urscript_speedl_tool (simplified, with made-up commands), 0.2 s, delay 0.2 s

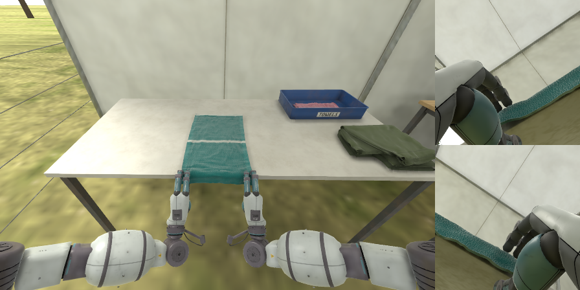R 124 568 469, 1 0 100, 0 -100 0, 51, tips 21 22 153, 30 93 154, 5 93 154. L -130 569 471, 1 0 100, 0 100 0, 51, tips 21 -22 153, 30 -94 155, 6 -94 155. Base. Head 0 39. Camera 554, 0 63 78, 100 0 0

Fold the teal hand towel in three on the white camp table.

right: speedl(in_tool([0.009, 0.024, -0.009, 0.00, 0.00, 0.00]), a=5)
right: rq_move(156)
right: set_thumb([0.000, 0.023, 0.000])
right: set_index([0.000, -0.013, 0.000])
right: set_middle([0.000, -0.005, 0.000])
left: speedl(in_tool([0.008, -0.024, -0.004, 0.00, 0.00, 0.00]), a=5)
left: rq_move(154)
left: set_thumb([0.000, -0.013, -0.003])
left: set_index([0.000, 0.013, -0.002])
left: set_middle([0.000, 0.008, 0.000])
set_base([0.000, 0.000, 0.00])
set_head([0.00, 0.00])
